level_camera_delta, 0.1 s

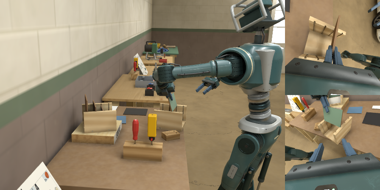R 399 471 1913, -73 53 -44, -51 1 86, 60. L 182 489 1783, 40 79 47, 91 -29 -29, 5. Base. Camera 680, 0 25 97, 100 -1 0

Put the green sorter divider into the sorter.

R500500500500500500500 L506499499505500514495 B500500500
